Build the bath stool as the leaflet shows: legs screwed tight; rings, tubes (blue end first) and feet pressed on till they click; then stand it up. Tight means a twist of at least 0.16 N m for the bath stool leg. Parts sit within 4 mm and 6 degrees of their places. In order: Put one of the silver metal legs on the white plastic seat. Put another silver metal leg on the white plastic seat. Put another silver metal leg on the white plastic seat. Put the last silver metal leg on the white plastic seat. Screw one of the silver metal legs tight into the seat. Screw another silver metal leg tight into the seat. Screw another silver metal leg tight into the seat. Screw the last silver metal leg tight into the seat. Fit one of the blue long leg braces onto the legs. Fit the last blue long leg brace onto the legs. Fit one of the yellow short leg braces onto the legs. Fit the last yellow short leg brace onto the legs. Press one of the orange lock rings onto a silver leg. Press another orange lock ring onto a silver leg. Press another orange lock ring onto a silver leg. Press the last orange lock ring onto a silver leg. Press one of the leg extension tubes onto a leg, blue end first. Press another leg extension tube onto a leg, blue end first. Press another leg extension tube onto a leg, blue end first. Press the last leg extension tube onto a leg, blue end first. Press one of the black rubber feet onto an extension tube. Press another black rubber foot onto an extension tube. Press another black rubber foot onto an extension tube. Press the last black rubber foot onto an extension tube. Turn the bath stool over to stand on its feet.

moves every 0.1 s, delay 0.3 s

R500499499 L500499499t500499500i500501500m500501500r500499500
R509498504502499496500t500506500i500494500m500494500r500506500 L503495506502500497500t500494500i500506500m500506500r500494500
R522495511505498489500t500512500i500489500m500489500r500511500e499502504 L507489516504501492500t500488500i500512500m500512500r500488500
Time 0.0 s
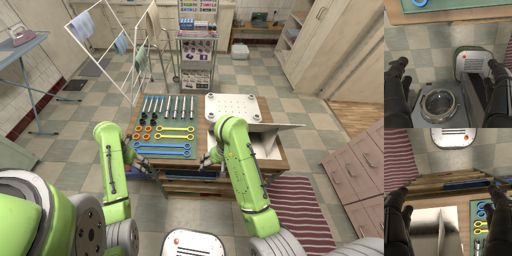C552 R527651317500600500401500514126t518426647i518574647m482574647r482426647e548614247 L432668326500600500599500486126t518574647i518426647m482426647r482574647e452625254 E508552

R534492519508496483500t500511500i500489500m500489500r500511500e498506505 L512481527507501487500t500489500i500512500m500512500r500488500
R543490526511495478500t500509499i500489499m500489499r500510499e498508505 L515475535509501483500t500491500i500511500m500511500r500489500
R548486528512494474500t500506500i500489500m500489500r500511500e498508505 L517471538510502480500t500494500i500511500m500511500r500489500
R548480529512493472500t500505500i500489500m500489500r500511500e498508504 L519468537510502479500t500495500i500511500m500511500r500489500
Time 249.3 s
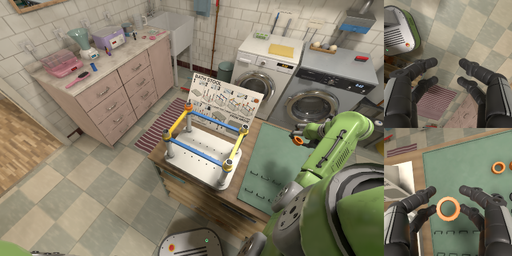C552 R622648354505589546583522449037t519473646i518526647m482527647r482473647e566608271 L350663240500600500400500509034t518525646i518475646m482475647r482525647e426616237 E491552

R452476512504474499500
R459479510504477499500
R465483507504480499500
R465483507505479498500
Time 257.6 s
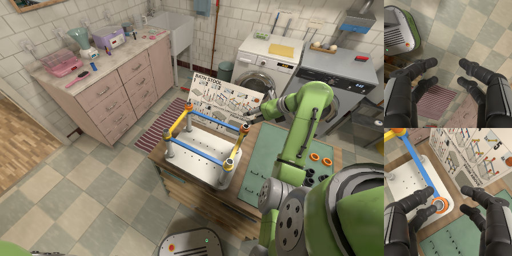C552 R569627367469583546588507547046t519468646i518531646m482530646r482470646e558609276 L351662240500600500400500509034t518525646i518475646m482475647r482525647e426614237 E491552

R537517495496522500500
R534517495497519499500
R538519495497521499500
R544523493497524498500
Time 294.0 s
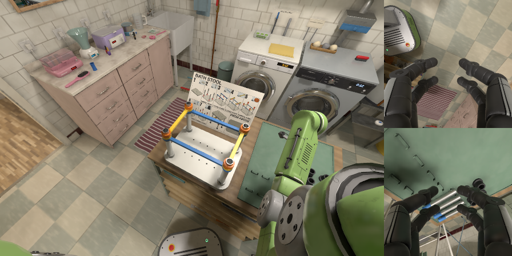C552 R612661324524597490588483544030t519477647i518523646m482523647r482477647e556611267 L350661240500600500400500509034t518525646i518475646m482475647r482525647e426613237 E491552

R522522473507535501500
R518518478505529500500
R514513484504521500500
R510508489503514500500
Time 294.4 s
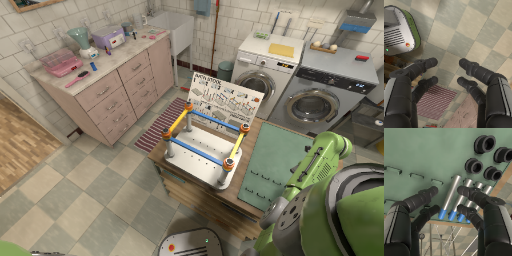C552 R624672310515599492597484482030t519477647i518523646m482523647r482477647e558613263 L350661240500600500400500509034t518525646i518475646m482475647r482525647e426613237 E491552

R505504493502507500500
Re501526500
Re501526501
R500500500
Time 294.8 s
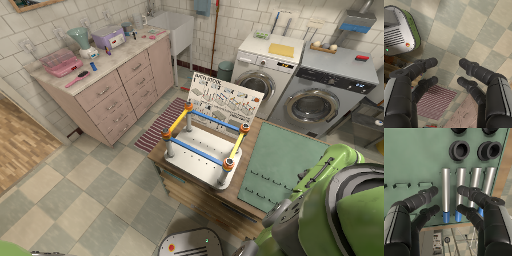C552 R629677304512599493588487454030t519477647i518523646m482523647r482477647e560614262 L350661240500600500400500509034t518525646i518475646m482475647r482525647e426613237 E491552

R500502500
R500513500
R500525501
R501529501500500499500
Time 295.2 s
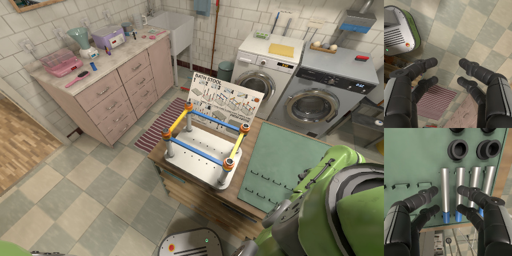C552 R629677304512599494587486453030t519477647i518523646m482523647r482477647e560614262 L350661240500600500400500509034t518525646i518475646m482475647r482525647e426613237 E491552

R501527501
R500525500
R500521499
R500512499
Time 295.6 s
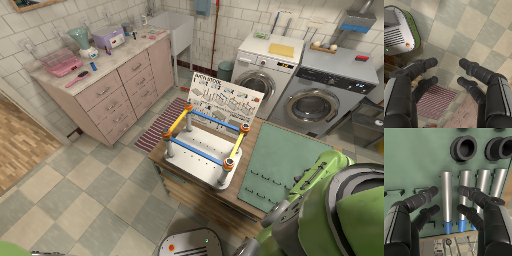C552 R629688304512599493587486453030t519477647i518523646m482523647r482477647e560617262 L350661240500600500400500509034t518525646i518475646m482475647r482525647e426613237 E491552

hold
R500500500
Rt500503500i500498500m500497500r500503500
Rt500505500i500495500m500495500r500505500
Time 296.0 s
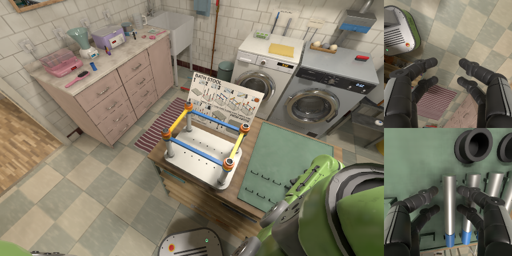C552 R629695304513599493587486453030t519477647i518523646m482523647r482477647e561620263 L350661240500600500400500509034t518525646i518475646m482475647r482525647e426613237 E491552

Rt500505500m500495500r500505500
Rt500505500i500495500m500495500r500505500
Rt500501500i500499500m500498500r500501500
Rt500507497i500489496m500488496r500510496
Rt500514493i500478490m500477489r500521490
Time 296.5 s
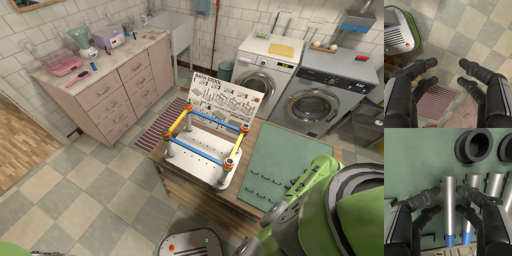C552 R629695305513599494587486453022t519482647i518520647m482520647r482481647e560620263 L350661240500600500400500509034t518525646i518475646m482475647r482525647e426613237 E491552

Rt500519491i500471486m500470485r500527486
Rt500519490i500469484m500469483r500528485
Rt500521489i500467482m500466481r500531483
Ri500466482
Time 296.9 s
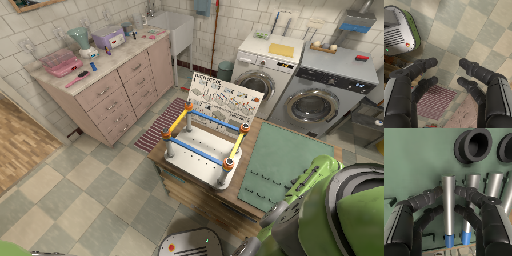C552 R629695304513599494587486453015t519486645i518517646m482517646r482486645e560620263 L350661240500600500400500509034t518525646i518475646m482475647r482525647e426613237 E491552

Rm500466481
hold
R499497500
R499487500
R499476500
R500473499
R500477499
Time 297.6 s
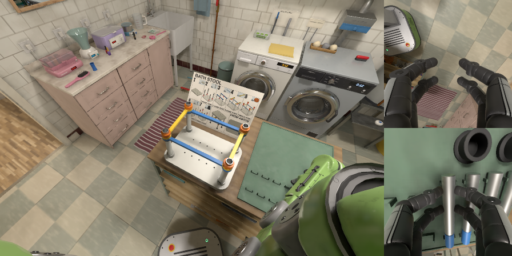C552 R629693305513599494587486453015t519486645i518517646m482517646r482486645e560619262 L350661240500600500400500509034t518525646i518475646m482475647r482525647e425613237 E491552

R501487499
R501496500
hold
hold
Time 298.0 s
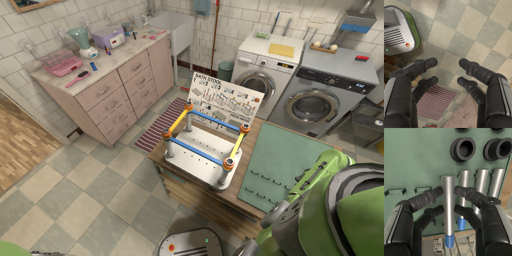C552 R629684304513599494587485453015t519486645i518517646m482517646r482486645e560617262 L350661240500600500400500509034t518525646i518475646m482475647r482525647e426613237 E491552

B501501500
B506508499
B515518499
B521526498
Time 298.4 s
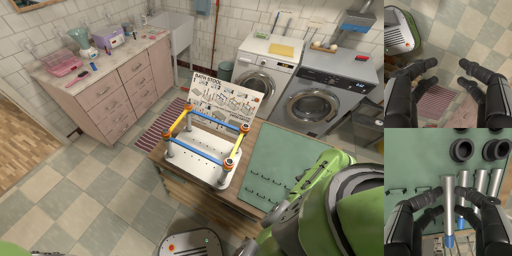C552 R629684305513599494587486453015t519486645i518517646m482517646r482486645e559616262 L350661240500600500400500509034t518525646i518475646m482475647r482525647e425613237 E491552

B521527498
B515519499
hold
hold
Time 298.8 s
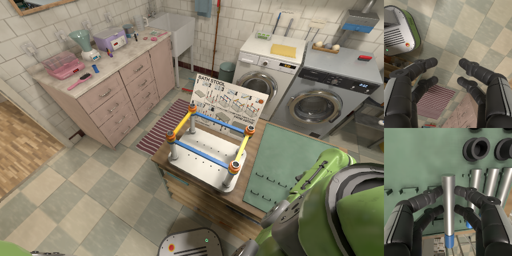C552 R628684305512599494587486453015t519486645i518517646m482517646r482486645e559616262 L349661241499600500400499509034t518525646i518475646m482475647r482525647e425614237 E490552

hold
hold
hold
hold
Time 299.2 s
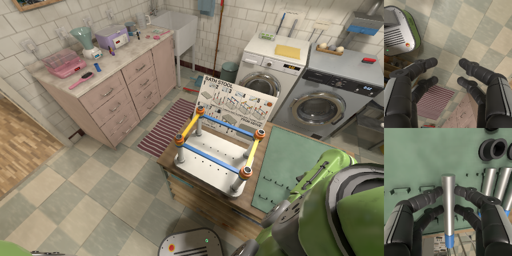C552 R630684304513599494587486453015t519486645i518517646m482517646r482486645e561616262 L351661240500600500400500510034t518525646i518475646m482475647r482525647e427613237 E491552

R494497502
hold
hold
hold
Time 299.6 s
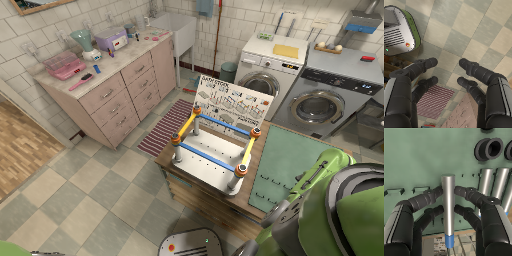C552 R629684305513599494587486453015t519486645i518517646m482517646r482486645e559616262 L350661241500600500400500509034t518525646i518475646m482475647r482525647e425613237 E490552

E493501
E471505
E439510
E411514
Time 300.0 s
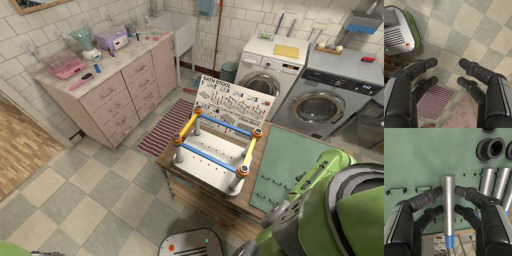C552 R628684305513599494588486454015t519486645i518517646m482517646r482486645e559616263 L350661240500600500400500509034t518525646i518475646m482475647r482525647e425613237 E490552

E400516
E410514
E438510
hold
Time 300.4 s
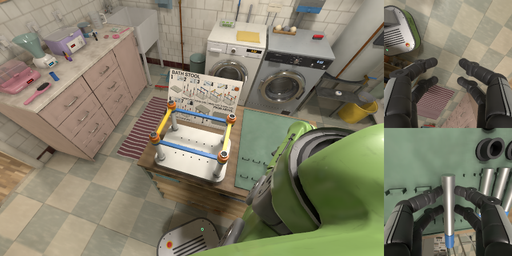C554 R606683336514599497596486478015t519486645i518517646m482517646r482486645e550615277 L353660202500600500401500483034t518525646i518475646m482475647r482525647e427613218 E475554

hold
hold
hold
hold
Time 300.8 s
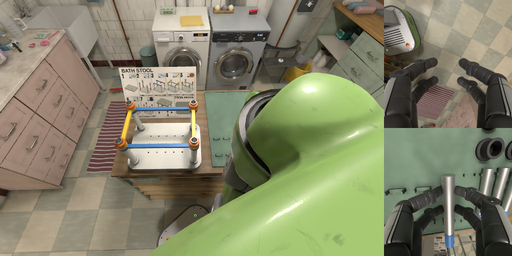C557 R574682361514599501599486504015t519486645i518517646m482517646r482486645e536615289 L366660165500600500409500458034t518525646i518475646m482475647r482525647e433612200 E460557

hold
R489493507501496504500
R476485515502492507500
R466479522503489510500
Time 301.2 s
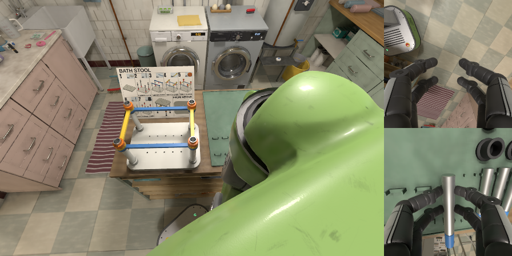C557 R574682362514599501599486505015t519486645i518517646m482517646r482486645e536615290 L367660164500600500410500457034t518525646i518475646m482475647r482525647e434612200 E460557

R460476526503487513500
R457474528504485514500
R455473528504485515500
R455472528504485515500
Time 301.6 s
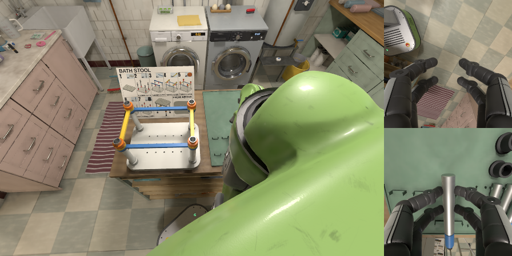C557 R562676369503600506598496517015t519486645i518517646m482517646r482486645e536612292 L367660164500600500410500457034t518525646i518475646m482475647r482525647e434612200 E460557

R455472527504484515500
R455471526505484515500
R454471526505484515500
R454470525505484515500
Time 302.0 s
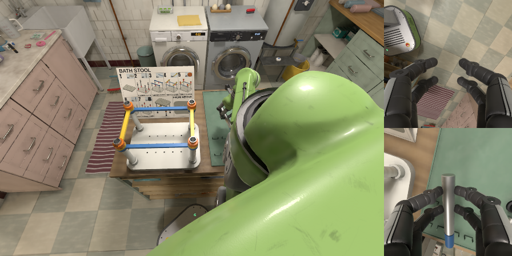C557 R541664382480598510591514539015t519486645i518517646m482517646r482486645e536607299 L367660164500600500410500457034t518525646i518475646m482475647r482525647e434612200 E460557

R454470524505484516500
R454469522506484516500
R456469520506484515500
R462473516505486513500
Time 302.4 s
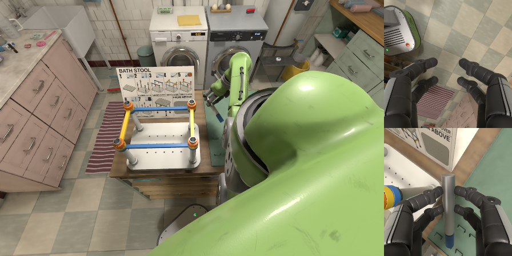C557 R521651393458590509574529561015t519486645i518517646m482517646r482486645e535601310 L367660164500600500410500457034t518525646i518475646m482475647r482525647e434612199 E460557

R466476512504489512500
R466476509504489512500
R463474507505487513500
R457470503506486514500
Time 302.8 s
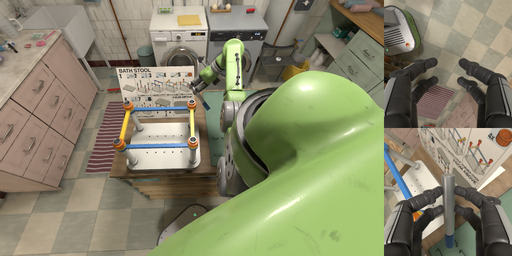C557 R500638401437578503550537578015t519486645i518517646m482517646r482486645e533594323 L367660164500600500410500457034t518525646i518475646m482475647r482525647e434612199 E460557

R453468498506486515500
R452467492506485516500
R452467486506485517500
R453467481506485517500
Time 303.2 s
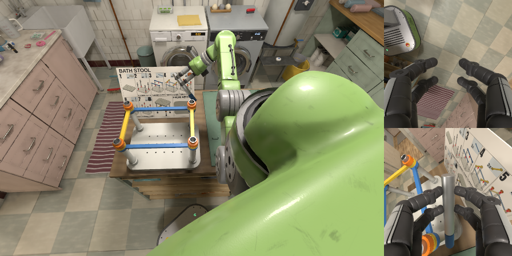C557 R484627403425566495528538588015t519486645i518517646m482517646r482486645e531591328 L367660164500600500410500457034t518525646i518475646m482475647r482525647e434612199 E460557

R454468478505485517500
R455469476505485517500
R455470475506486518500
R455471473506485520500
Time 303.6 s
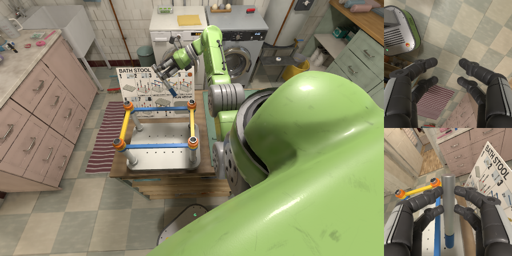C557 R462612397414548482498533594015t519486645i518517646m482517646r482486645e525588331 L367660164500600500410500457034t518525646i518475646m482475647r482525647e434612199 E460557

R456474472505484521500
R460481474505485521500
R467491478504487520500
R476502483503489517500
